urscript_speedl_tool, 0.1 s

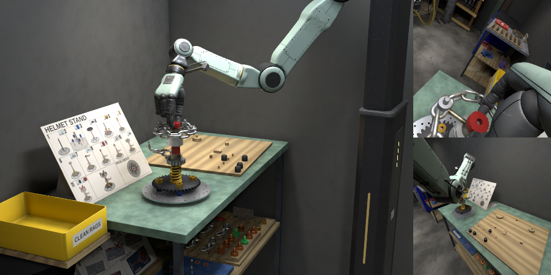R -110 503 1972, 7 100 -7, -42 -3 -91, 15, tips 18 32 148, 20 80 150, 8 52 87, -14 49 77. Camera 763, 0 27 96, 100 0 0

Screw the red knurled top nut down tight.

speedl(in_tool([0.000, 0.000, 0.000, -0.14, -0.07, 1.44]), a=5)
rq_move(255)
set_thumb([0.001, 0.013, -0.002])
set_index([0.000, 0.000, 0.000])
set_middle([-0.001, 0.000, -0.017])
set_ring([0.000, 0.000, -0.012])
